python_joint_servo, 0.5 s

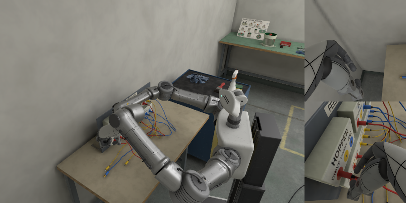R joints 102 25 -87 61 -105 98 1, 748 -31 197, 65 7 -76, -31 -89 -35, 7, tips 17 34 122, 18 67 124, 7 47 78, -11 44 69. L joints 115 87 -80 87 -84 83 -134, 602 350 462, 5 -17 -98, -96 -29 0, 10, tips 17 -32 122, 18 -70 124, 7 -47 80, -11 -43 71. Torso joints 654. Base. Camera 245 1027 1171, 20 -81 -54, -97 -24 1
right.servo_j([1.785, 0.436, -1.517, 1.071, -1.836, 1.712, 0.024])
right.gripper.move(0.007)
right.move_thumb(0.017, 0.034, 0.122)
right.move_index(0.018, 0.067, 0.124)
right.move_middle(0.007, 0.047, 0.078)
right.move_ring(-0.011, 0.044, 0.069)
left.servo_j([2.011, 1.522, -1.402, 1.525, -1.465, 1.450, -2.334])
left.gripper.move(0.010)
left.move_thumb(0.017, -0.032, 0.122)
left.move_index(0.018, -0.070, 0.124)
left.move_middle(0.007, -0.047, 0.080)
left.move_ring(-0.011, -0.043, 0.071)
torso.move(0.654)
base.move(0.000, 0.000, 0.000)

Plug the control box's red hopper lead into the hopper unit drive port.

right.gripper.move(0.000)
right.move_thumb(0.019, 0.043, 0.122)
right.move_index(0.019, 0.058, 0.124)
right.move_middle(0.007, 0.047, 0.081)
right.move_ring(-0.011, 0.043, 0.071)
left.move_thumb(0.016, -0.032, 0.122)
left.move_index(0.018, -0.069, 0.124)
left.move_middle(0.007, -0.047, 0.081)
left.move_ring(-0.011, -0.044, 0.072)
